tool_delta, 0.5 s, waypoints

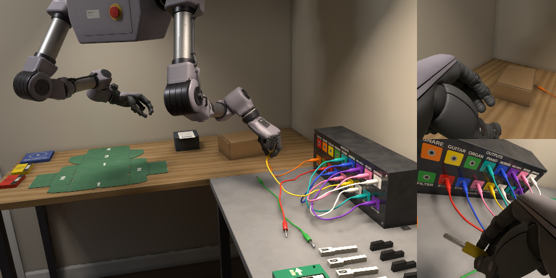R 194 451 1267, 4 100 8, 86 0 -52, 6, tips 15 35 123, 21 57 125, 5 55 124, -12 42 56, -28 40 51. L -279 344 1554, 64 75 -20, -51 21 -83, 22, tips 15 -28 124, 22 -65 125, 5 -66 125, -11 -40 66, -27 -38 59. Base. Camera 596, -2 29 96, 100 6 0

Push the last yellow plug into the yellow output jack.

R550565482493500579494t504531485i498481492m500486492r500500500l500499501 L500500500500500500501t500500501i500500500m500499499r500500500l500500500 B500500500
